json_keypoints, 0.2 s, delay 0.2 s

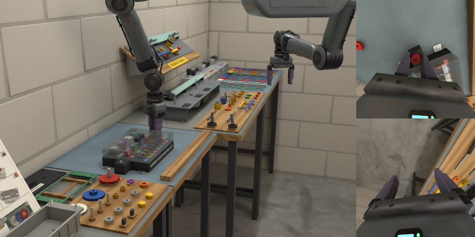R 504 -218 175, 0 0 -100, 0 100 0, 94. L 256 426 55, 1 0 -100, -93 -38 -1, 30. Base. Camera -1393 677 610, 94 -20 -29, -21 -98 0
{"right": {"points": [503.9, -217.8, 295.4, 503.9, -274.8, 175.4, 503.9, -160.8, 175.4]}, "left": {"points": [255.5, 425.9, 174.9, 232.9, 416.4, 54.7, 279.7, 435.4, 55.0]}, "base": [0.0, 0.0, 0.000]}

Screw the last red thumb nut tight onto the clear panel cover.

{"left": {"points": [263.6, 429.9, 210.4, 237.8, 415.5, 90.3, 290.9, 444.3, 90.6]}}
